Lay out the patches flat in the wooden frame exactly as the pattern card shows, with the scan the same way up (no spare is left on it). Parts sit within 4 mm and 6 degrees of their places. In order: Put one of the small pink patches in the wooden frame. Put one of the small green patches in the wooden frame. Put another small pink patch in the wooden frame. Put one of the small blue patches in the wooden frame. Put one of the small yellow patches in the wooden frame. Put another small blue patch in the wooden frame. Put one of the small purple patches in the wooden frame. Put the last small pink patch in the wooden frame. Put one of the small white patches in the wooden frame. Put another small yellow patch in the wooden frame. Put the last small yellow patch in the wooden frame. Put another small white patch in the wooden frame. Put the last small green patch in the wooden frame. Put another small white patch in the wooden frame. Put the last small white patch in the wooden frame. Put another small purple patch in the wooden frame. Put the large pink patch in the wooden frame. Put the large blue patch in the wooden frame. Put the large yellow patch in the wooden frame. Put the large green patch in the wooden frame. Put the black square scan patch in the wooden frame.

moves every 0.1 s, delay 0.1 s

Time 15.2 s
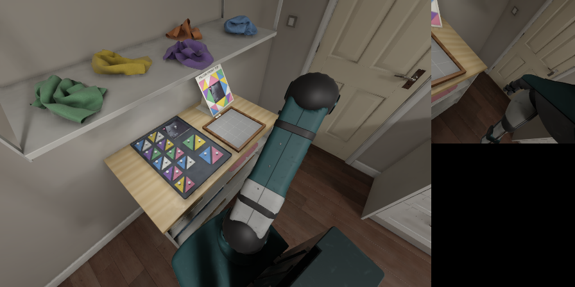C549 R600660412499600500557500582096t515488623i521606624m504606625e548554327

hold
Rm500498500
Ri498500500m500481499
Ri496500500m500456485
Ri495500500m501444462
Ri496500500m502457456
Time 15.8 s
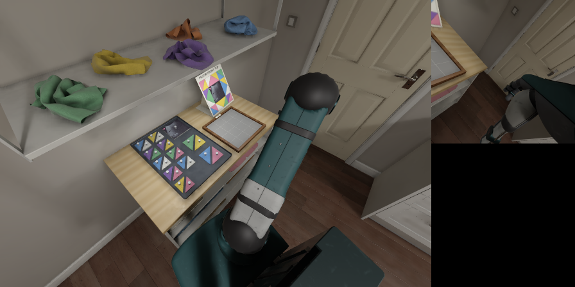C549 R600660412499600500557500582087t515488623i519605624m504575619e548554327

Rm502480467
hold
Rm501498493
Rt500501501i500498501m500500495
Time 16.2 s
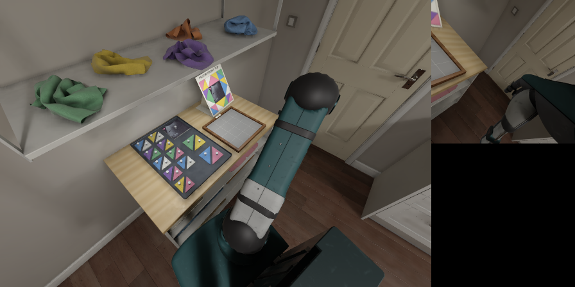C549 R600660412499600500557500582071t515488623i516605624m506544579e548554327

R493500499500499500500t500511501i500483501
R482499498500497500500t500512501i500484501
R468498496500495500500t500513501i500487500
R455498495500493500500t500509501i500489500
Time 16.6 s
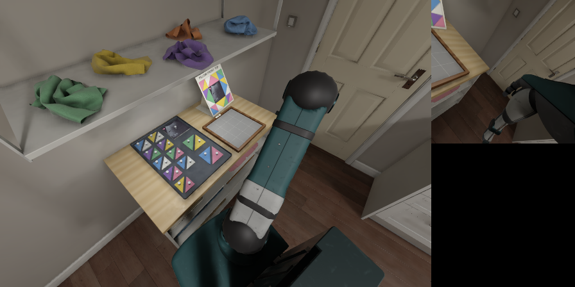C549 R596660411499600500555500584055t515496624i516590625m506544574e547553327

R445498494500491500500i500487500
R439498494500490500500t500503498i500487500
R436498493500489500500t500507499i500488500
R434498493499488500500t500510500i500488500
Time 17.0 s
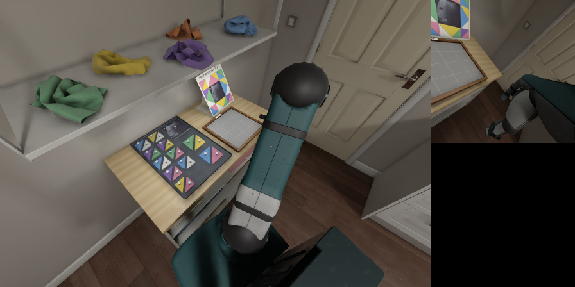C549 R573659409500600501543499590040t515505625i516576625m506544574e538547323

R434498494499488501500t500511500i500495500
R434498494499488501500t500511500i500495500
R434498494500487500500t500510500
R433498494500486500500t500511500
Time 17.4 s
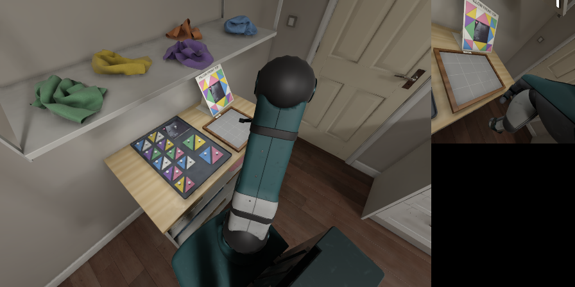C549 R547658406500600500527500596023t515517625i516568626m506544574e528542319

R432498494500486501500t500503499i500496499
R432498494500486501500t501513497i502485496m500500498
R432498494500485500500t500503499i500497499m500500501
R432498494500485500500t501512497i501491497m500500498
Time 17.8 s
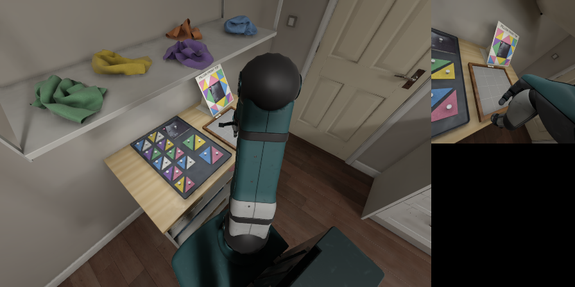C549 R521658403500600500507500600008t516528623i517559624m506544573e520540315

R432498493499485501500t499499501i498508502m500500501
R432498493499485501500t500502500i500499500m500500499
R435497493500485501500t499494502i499507502m500500501
R441498494500487501500t499497501i499505501m500500501
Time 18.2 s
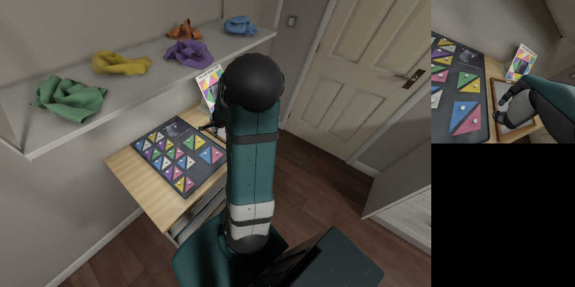C549 R495657401500600500485500599006t516531623i516560624m506544573e512539314

R453499495500490501500i499505501
R465499496500493501500
R478499497500496501500
R489499499500498500500
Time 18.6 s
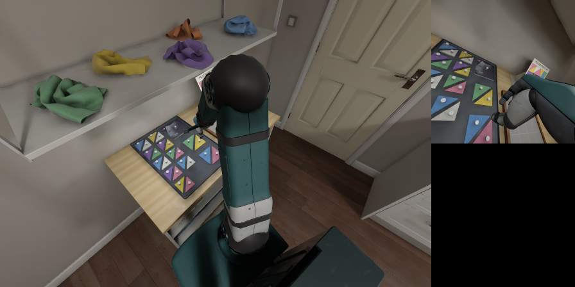C549 R478656399500600500472500596011t515528624i515565625m506544574e507540314

R496500500
R498500500
hold
hold
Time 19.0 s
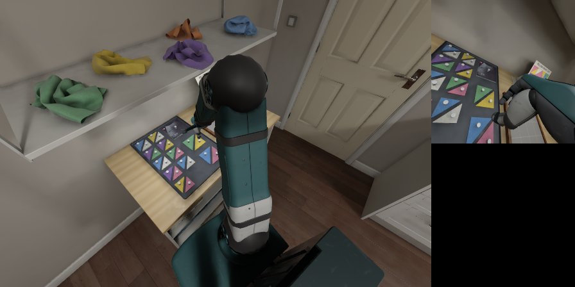C549 R476656399500600500471500596011t515528624i515565625m506544574e506540314

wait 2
R500499500500500500500e502504495
Re503508491
Re504512488
Re504513488
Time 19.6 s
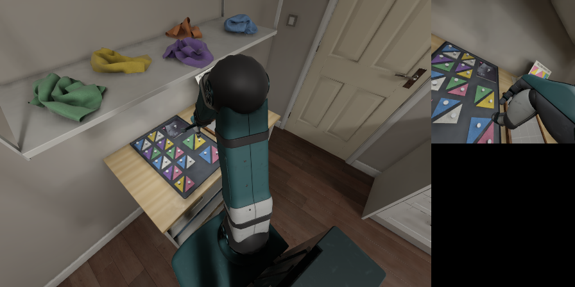C549 R476654399500600500471500596011t515528624i515565625m506544574e507539312

Re504514487
Re504515488
Re504515488
R500500500e503514489
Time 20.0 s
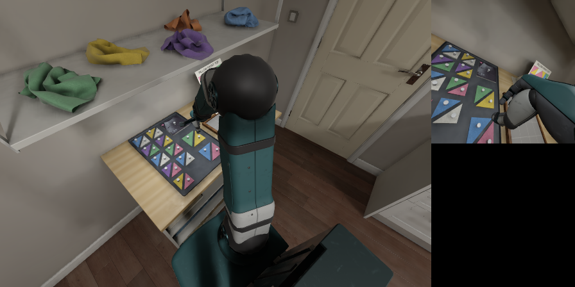C549 R476646399500600500471500596011t515528624i515565625m506544574e508537307

Re503513491
R500501500e502510494
Re501506497
hold
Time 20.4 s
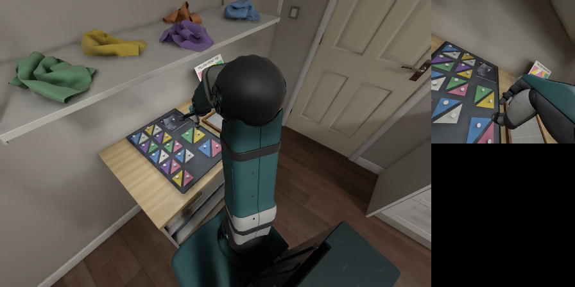C549 R476639399500600500471500596011t515528624i515565625m506544574e509536303

hold
R500501500500499499500
R498503497499495496500
R496505494497489492500
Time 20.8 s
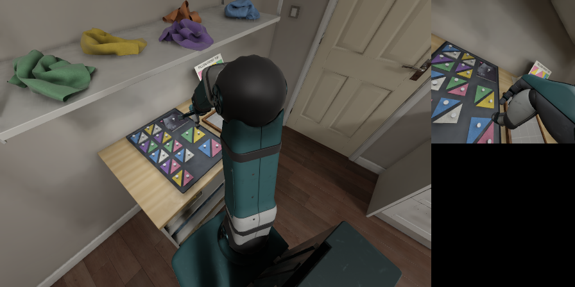C549 R476639399500600500470500596011t515528624i515565625m506544574e509536303

R494509490495482487500
R492513486494475484500
R491515483493470482500
R491516481492467481500
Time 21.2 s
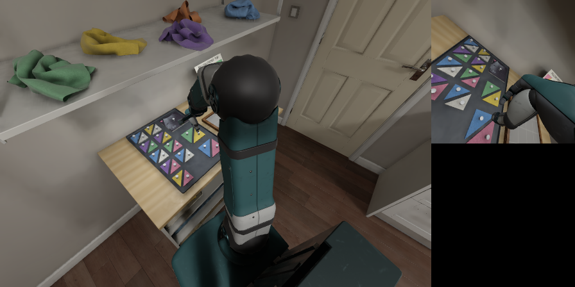C549 R475642395517598496449512585011t515528624i515565625m506544574e508536305

R491516481492465482500
R490516480491464483500
R490516480491464485500
R491516479490464486500
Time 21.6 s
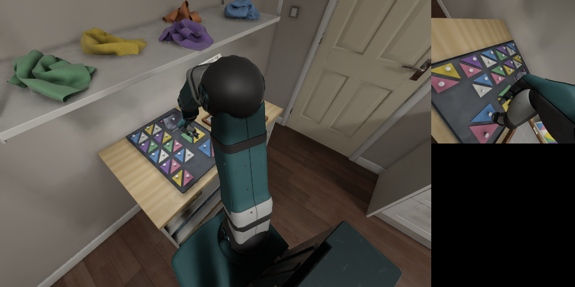C549 R472648387543590501421537549011t515528624i515565625m506544574e503538310

R492516479490463487500
R493516479490463489500
R494516479489463490500
R494516479489462491500
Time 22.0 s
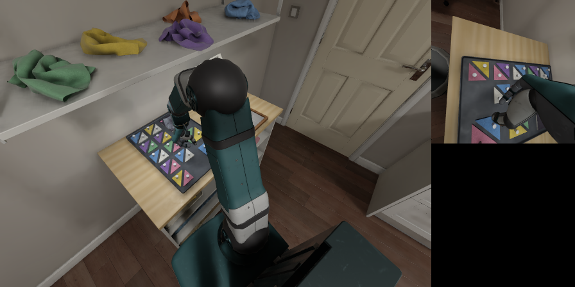C549 R470655379555582516417556497011t515528624i515565625m506544574e498541314

R495515480488462492500
R496515480487463493500
R496515480486463494500
R497515480485463495500
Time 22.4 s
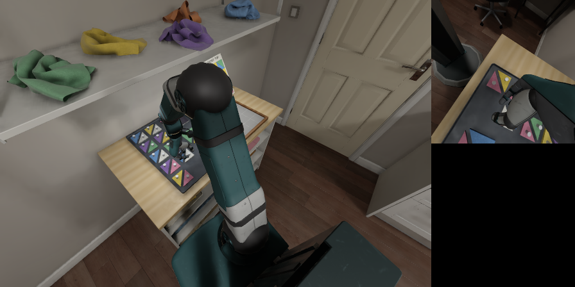C549 R467661371551580531440559447011t515528624i515565625m506544574e492544317

R497515481484463497500
R497515482483464498500
R498516483482465499500
R498518484482467500500
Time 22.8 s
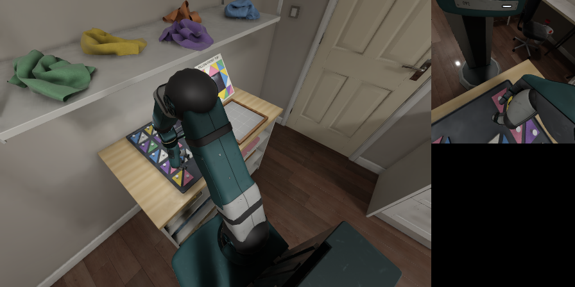C549 R465668363536586536481545413011t515528624i515565625m506544574e486548320

R498523488486475501500
R499527492490484501500
R500521496495492500500
R500511499
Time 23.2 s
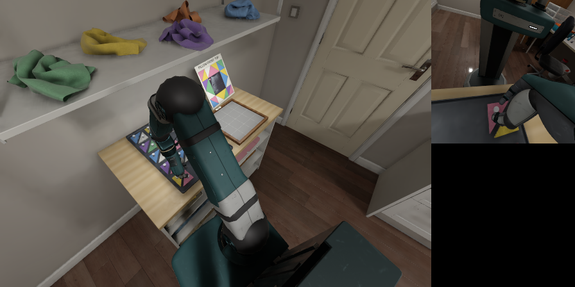C549 R463677357523593529516526405011t515528624i515565625m506544574e480555325

hold
R500501500
hold
hold
hold
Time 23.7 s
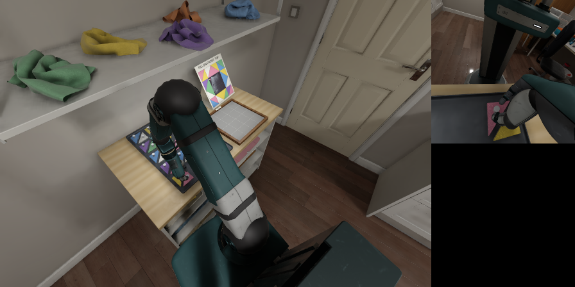C549 R463680357523593528518524405011t515528624i515565625m506544574e478556326

R502505499
R503510498
R502512498
R501510499t500505500i500496500
R501507500
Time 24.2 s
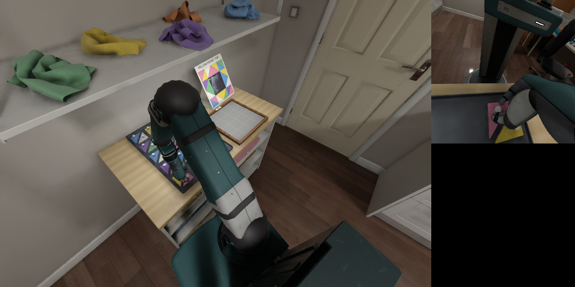C549 R464684356523593528518524405011t515528624i515565625m506544574e477558327

Ri500496500
R500502501t500504500i500496500
Rt500504500i500496500
Ri500499500
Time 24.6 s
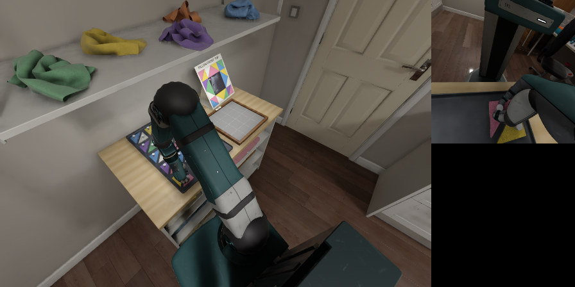C549 R464686356523593528518524405004t515533624i515561625m506544574e477559328

R500500500t500501499i500498499m500500499
Rm500500498
Rm500500497
R500498500t500502500m500500497
R501489501500501500500
R501478503501503500500
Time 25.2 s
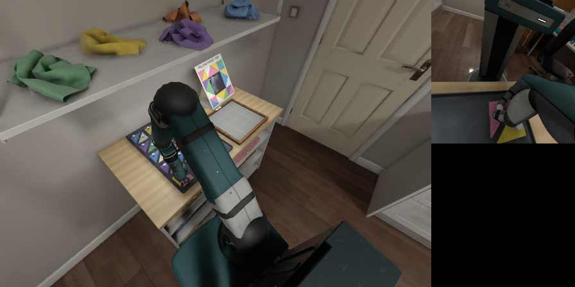C549 R464685356523593528518524405004t515533624i516559625m506544572e477559328

R503468513505511499500
R504466524509520498500
R506477534512528497500
R507490540513533497500
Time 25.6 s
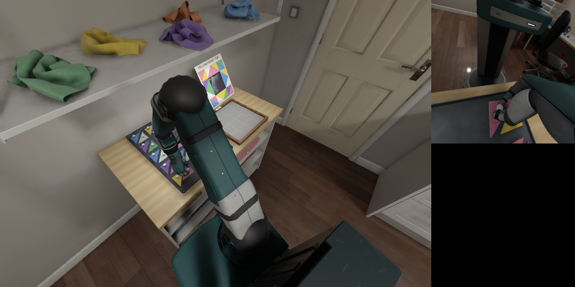C549 R465674362528591531504531405003t515533624i516560625m506544571e482553325

R507498543514535497500
R507500544514535498500
R507500544513535499500
R508501545513535499500
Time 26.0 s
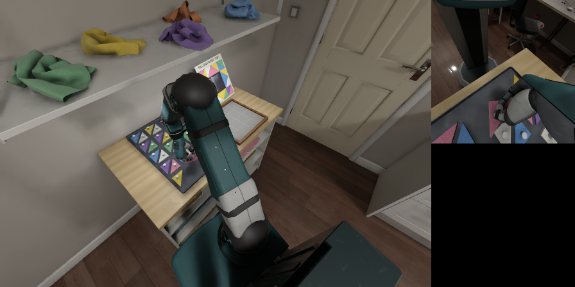C549 R470671379547584528461548421003t515533624i516560625m506544571e487556331

R508501546513536500500
R508500546512536500500
R509500546512536501500
R510500547511536502500
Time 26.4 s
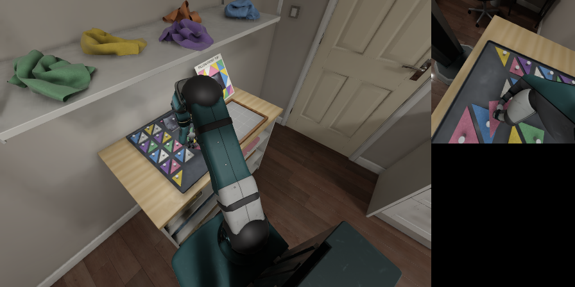C549 R474671398560579514430560460003t515533624i516560625m506544571e491561339

R511500548511536503500
R511500548511536504500
R512500548511536504500
R512499548511535505500
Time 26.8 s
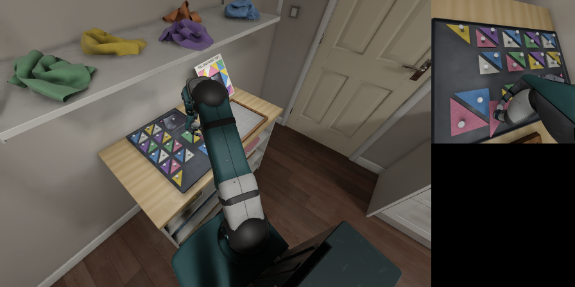C549 R479671417559580494420560510003t515533624i516560625m506544571e495569347

R513499548511535506500
R514499548510536507500
R515499548510536508500
R515500549510535509500
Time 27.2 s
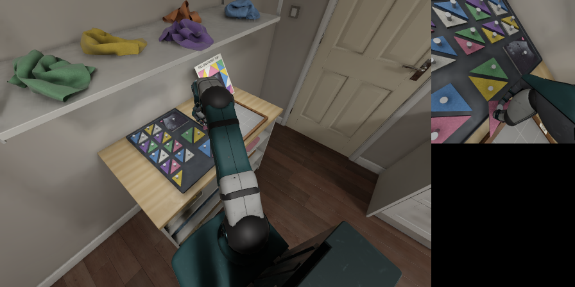C549 R484671436545586477434549557003t515533624i516560625m506544571e500578354

R514500548511535510500
R514503546511533511500
R512515538509527510500
R510527528506520507500
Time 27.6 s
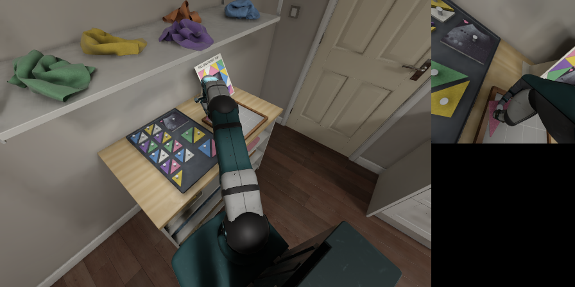C549 R489671456519594473466532589003t515533624i516560625m506544571e505590360

R507529516504511504500
R505523507
R503513502
R502507500501500500500
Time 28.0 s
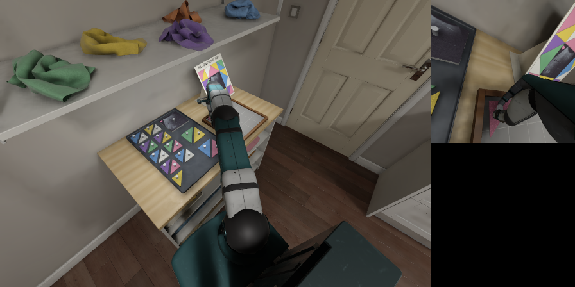C549 R492681463508597476482525595003t515533624i516560625m506544571e507602364

hold
hold
hold
R497501500500501501500
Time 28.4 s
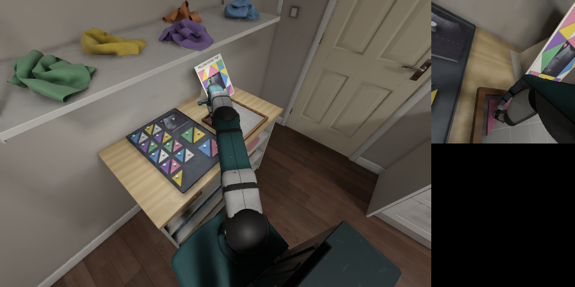C549 R493683464508597477483524595003t515533624i516560625m506544571e507602364

R495501500499503501500t501503499m500500499
R493500500
R492500499500501501500
R494500499
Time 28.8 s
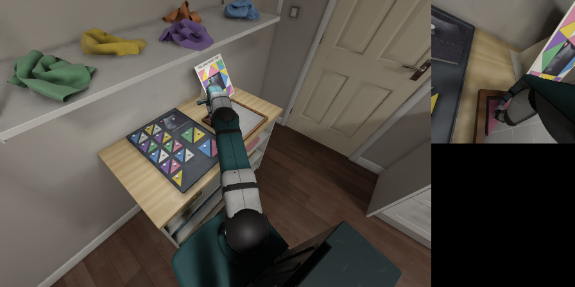C549 R491683464506597476485525596003t515533624i516559625m506544570e506603364

R497500500
hold
hold
hold
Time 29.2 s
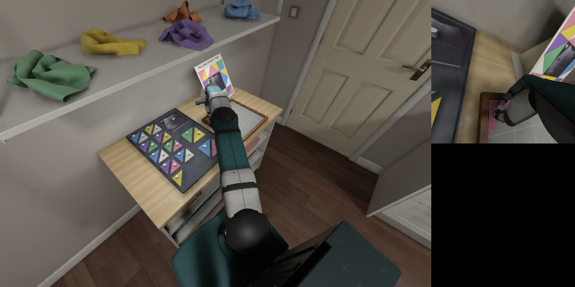C549 R489683463505597476485524596003t515533624i516560625m506544570e506603364

R500500500500499500500
R500500500500497499500
R500500500500496498500
R500500500500497499500
R500500500500498499500
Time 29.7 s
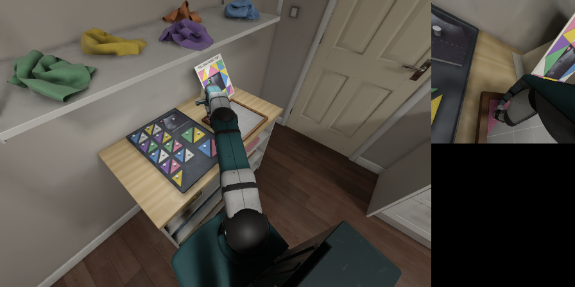C549 R489683463508597477481524595003t515533624i516560625m506544570e506603364

hold
hold
Rt500502500
Rt500501500i500499500
Rt500499500i500501500
Rt500497500i500503500
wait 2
Rm500500501
Ri499502500
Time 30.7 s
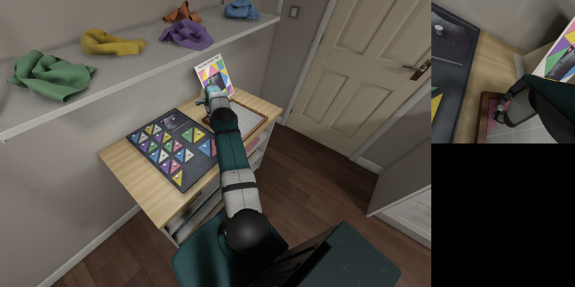C549 R490683463509597477480525595007t515530624i516562625m506544571e505603364

R500499500t500498500i499503500
R500490500i499503500
R498479498m500500501
R488471489501496499500m500500502
R476472478501492499500
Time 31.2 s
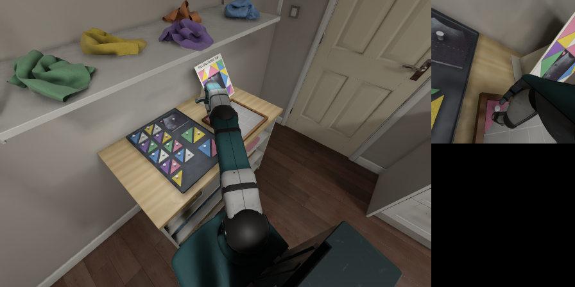C549 R489678463509597477480524595011t515528624i515565625m506544572e505600363

R463481466501488498500
R455492457500485497500m500499501
R451499453500483497500
R450500453501483497500
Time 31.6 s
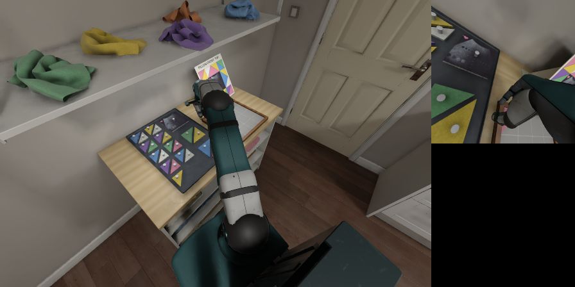C549 R473671448516597481463524590011t515528624i515565625m507544573e499581356

R450500453501483497500
R450500452501482497500
R450500452501482497500
R450500452502482498500
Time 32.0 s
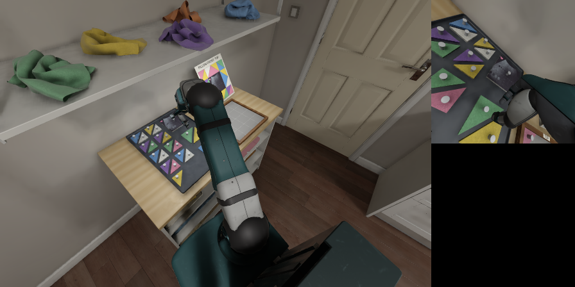C549 R453671429524596488442524578010t515528624i515565625m507543574e491569346

R451503454502482498500
R454507457501483498500
R466516468501487498500
R479522481501492499500
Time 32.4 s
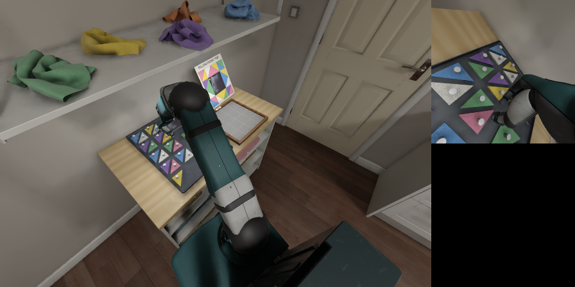C549 R435673412529596498425524562010t515528624i515565625m507543574e482564338

R490519491
R496510496
R498503498
R499501499
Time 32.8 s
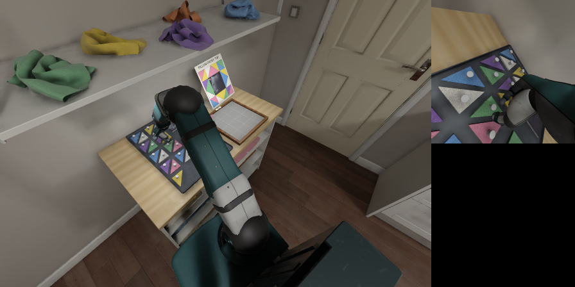C549 R431680409529596500423524558010t515528624i515565625m507543574e479567338

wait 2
R500500500
hold
R500501500
R500505500
R500510500
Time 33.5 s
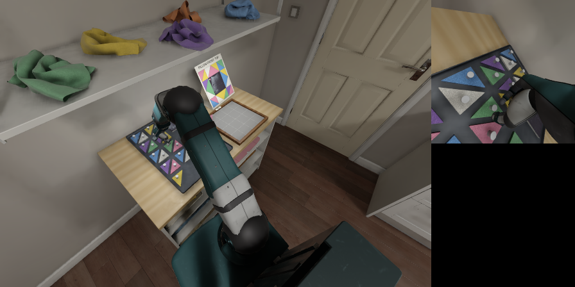C549 R431680409529596500423524559010t515528624i515565625m507543574e478567338

R499512501
R499511501t500505500i500496500
R500508500500500500500
Rt500505500
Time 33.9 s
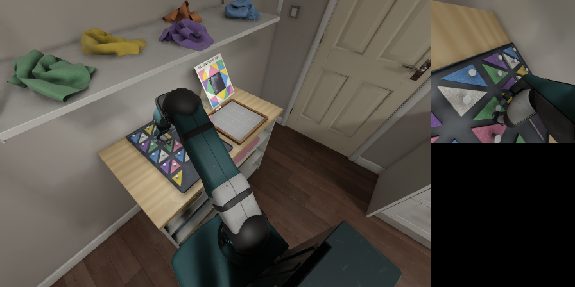C549 R431685409529596499423524559008t515530624i515564625m507543574e477569339

R500502500t500505500i500496500
Rt500505500i500496500
Rt500500499
Rt500503499i500499500
Ri500499499m500500498
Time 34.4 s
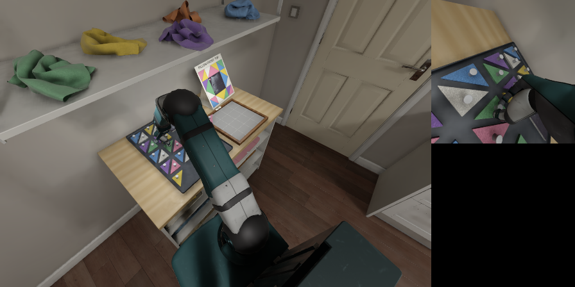C549 R431686409529596499423524559003t515533625i516560626m507543574e477570340

Rt500505499i500498499
R500498500m500500497
R501489500
R504477502500502500500
R516467507499507502500
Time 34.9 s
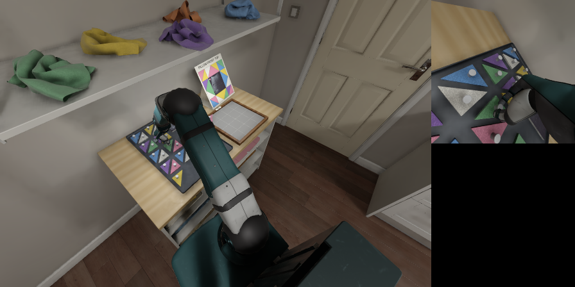C549 R431683409529596499423524559002t515535624i515560625m507543571e477569339

R529465513498513503500
R544475520497521504500
R555488525497526506500
R561496527497528506500
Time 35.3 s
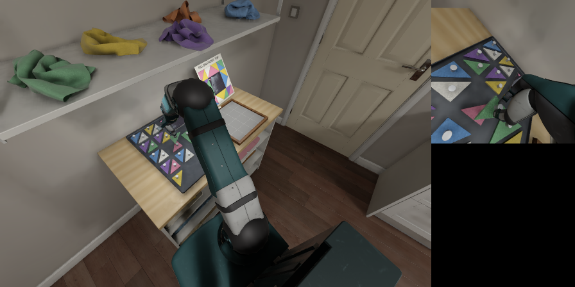C549 R444671415523597491437522574002t515535624i515560625m507543571e485562337

R563499527497529507500
R563500527498529507500
R564500527498529507500
R564500527498528507500
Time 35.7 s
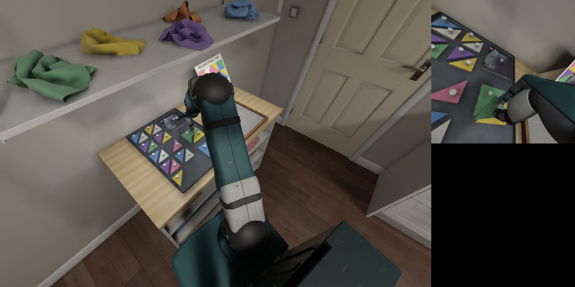C549 R469671425507598481471521593002t515535624i515560625m507543571e497560341

R564500526499528507500
R565501525499528507500
R565501525500528507500
R564500525500527507500
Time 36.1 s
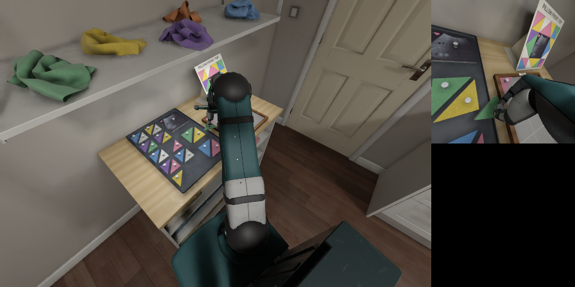C549 R494671435488597479508522597002t515535624i515560625m507543571e508562345

R563501524500526507500
R559506522501524506500t501503499
R552513519501521506500
R533520513501514504500
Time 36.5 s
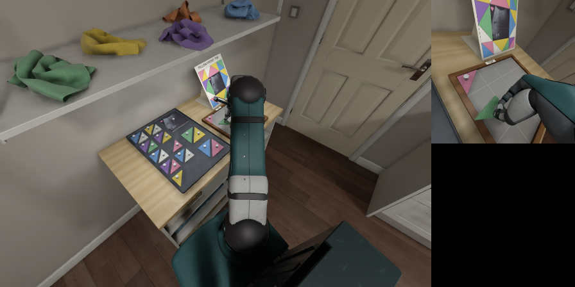C549 R518672445472595487541524588002t515535624i515561625m507543571e519567349

R515524507
R502522503
R499517502
R498510501
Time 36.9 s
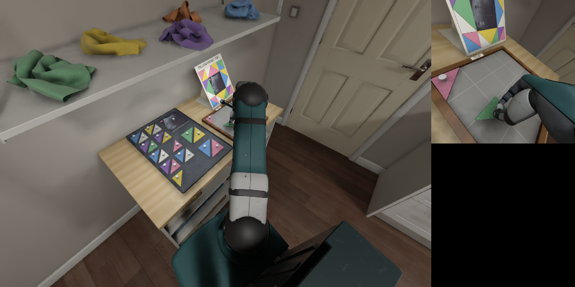C549 R523681448469594490548525584002t516535624i515561625m507543571e523574354

R499505500
R499502500
hold
hold
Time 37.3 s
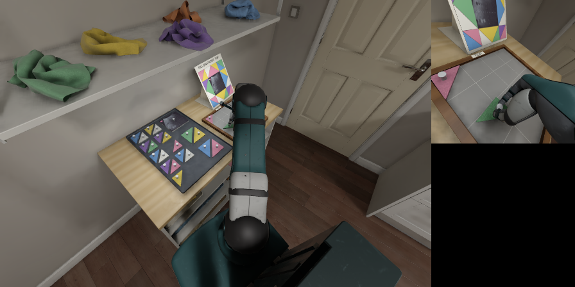C549 R523683448469595490547524585002t516534624i516560625m507543571e523576355

hold
Rt500502500i500499500
Rt500501500i500501500
Rt500498500i500502500
Rt500496500i500504500
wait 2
Rm500500501
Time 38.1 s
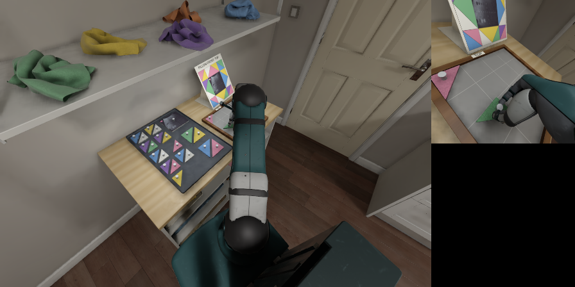C549 R523683448469595490547524585007t515531625i516563625m507543571e523576355

Ri499501500
R500496500t500499500i499502500
R500488500
R499483501499495498500m500500501
R499485502498487494500t500499500m500500502
